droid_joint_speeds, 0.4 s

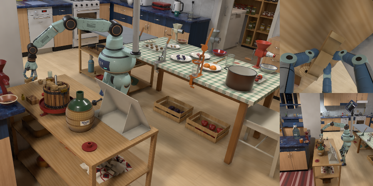R joints 21 72 54 0 42 53, 639 -255 76, 12 -7 -99, 28 -95 10, 26, tips 0 -26 146, 15 11 144, -15 11 144. Torso joints 321. Base. Camera 1523 1741 1021, -66 -60 -44, -70 71 8

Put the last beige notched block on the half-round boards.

[-0.21, -0.57, 0.71, 0.07, 0.02, -0.46, 0.93, 0.000, 0.000, 0.000, -0.005, 0.002, 0.000, 0.004, 0.004, -0.002, 0.000, 0.000, 0.000, 0.000]
